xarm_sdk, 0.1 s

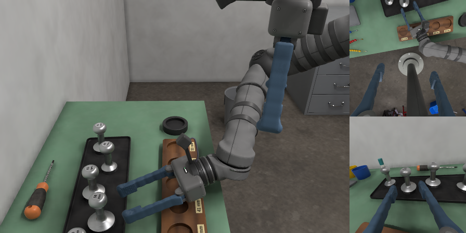R 665 -97 53, 95 21 -24, 22 -98 0, 60. L 414 -31 329, 0 0 -100, -39 -92 0, 124. Camera 604 403 580, -7 -85 -53, -100 7 0
right.set_servo_cartesian([665.3, -96.9, 53.3, 179.9, -76.0, 12.7])
right.set_gripper_position(409)
left.set_servo_cartesian([414.5, -30.8, 329.0, -180.0, 0.0, -22.9])
left.set_gripper_position(850)

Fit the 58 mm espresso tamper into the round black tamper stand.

right.set_servo_cartesian([696.9, -89.5, 45.8, 180.4, -75.9, 12.2])
left.set_servo_cartesian([414.6, -30.7, 328.9, -180.0, 0.0, -22.9])
